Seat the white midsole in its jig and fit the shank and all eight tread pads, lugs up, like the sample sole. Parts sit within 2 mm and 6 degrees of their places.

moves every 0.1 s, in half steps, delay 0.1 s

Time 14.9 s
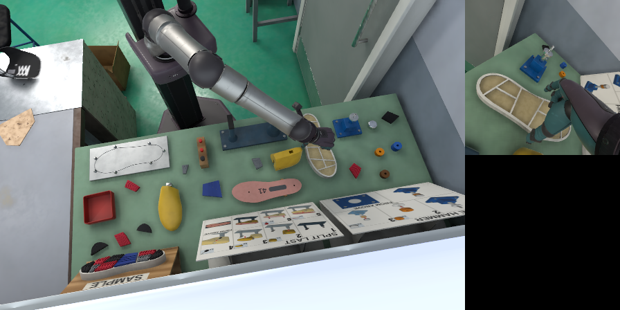C569 R573774367500600500598500521070t515489623i515604624m506544574r490540567l478539560e477672379

R496546499
R498538499
R497522501
hold
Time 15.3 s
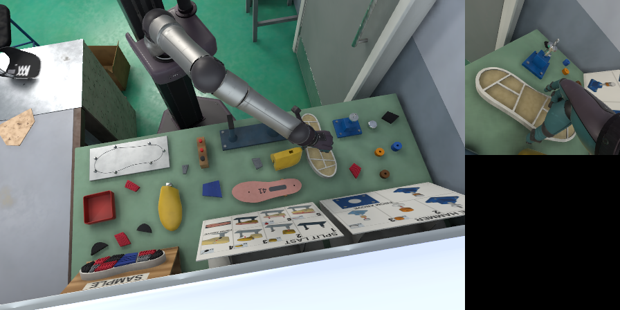C569 R573781367500600500598500521070t515489623i515604624m506544574r490540567l478539560e478677378

hold
hold
hold
hold
R497498501
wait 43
Rt500510501i500490501
hold
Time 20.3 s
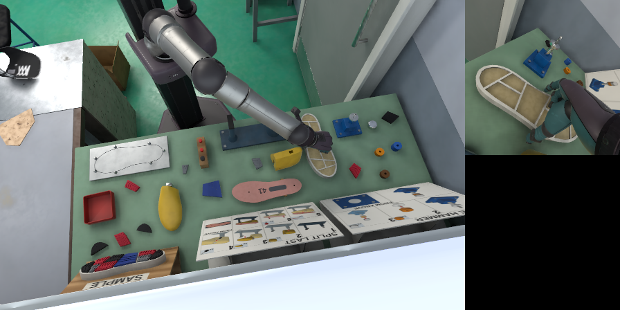C569 R573782367500600500598500521070t515489623i515604624m506544574r490540567l478539560e478678378

Rt500509501i500491501
Ri500498500
Rt500512502i500487502m500500499r500500498l501501499
Rt500522501i500477501m500500497r500500497l501500497
R497492501t501530500i501470500
